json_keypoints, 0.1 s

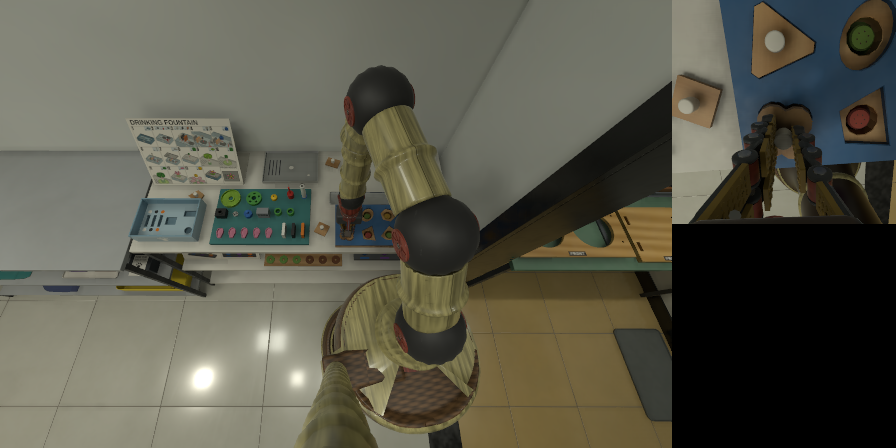R 445 64 867, 0 0 -100, -21 -98 0, 15. Base. Camera 38 183 1865, 41 -7 -91, -17 -99 0
{"arm": {"points": [444.1, 63.4, 987.3, 448.4, 80.7, 867.3, 441.1, 46.5, 867.2]}, "base": [0.0, 0.0, 0.000]}

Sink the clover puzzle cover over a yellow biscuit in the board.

{"arm": {"points": [443.0, 63.7, 980.7, 446.7, 78.0, 860.7, 440.6, 49.6, 860.6]}}
